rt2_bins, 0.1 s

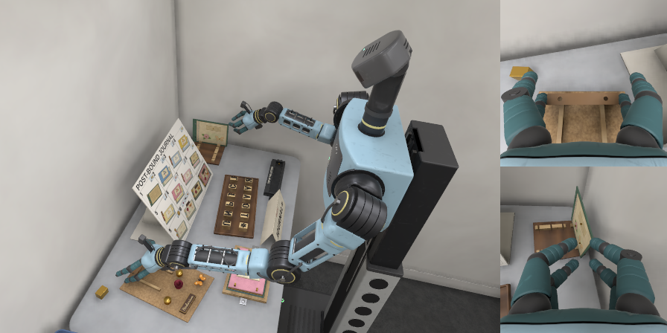R 501 -525 164, 75 -27 -61, -19 -96 21, 16, tips 19 -16 131, 19 16 131, -19 16 131, -19 -15 131. L 659 182 48, 74 -17 -65, -23 -97 0, 112, tips 18 72 128, 19 -71 128, -19 -65 130, -19 64 130. Base. Camera 254 830 1083, 9 -76 -64, -98 -19 9

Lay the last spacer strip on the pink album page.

0 128 128 128 128 128 128 218 128 128 128 128 128 128 128 128 128 128 128 128 122 127 136 130 128 125 0 128 128 128 128 128 128 128 128 128 128 128 128 128 128 128
